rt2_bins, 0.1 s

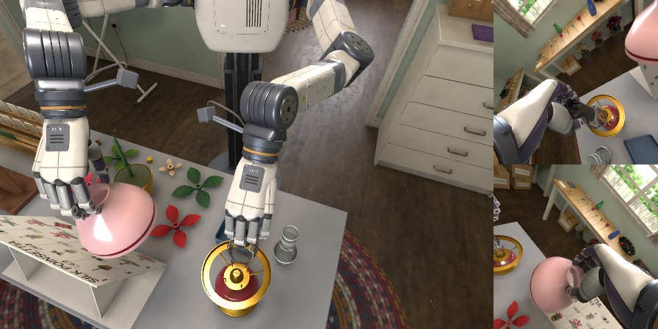R 741 -237 414, 0 4 -100, 100 0 0, 48, tips 15 16 124, 21 77 125, 4 82 125, -13 74 122, -28 77 109. L 757 11 349, 0 0 -100, -97 26 0, 33, tips 16 -25 124, 21 -73 125, 4 -73 125, -12 -68 122, -28 -70 110. Base. Camera 1022 17 829, -64 0 -77, -1 100 1

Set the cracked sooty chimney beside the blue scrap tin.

0 128 128 128 128 128 128 168 128 128 128 128 128 128 128 128 128 128 128 128 128 128 128 112 138 130 128 128 128 207 128 128 128 128 128 128 128 128 128 128 128 128 128 128 128 128 128 128
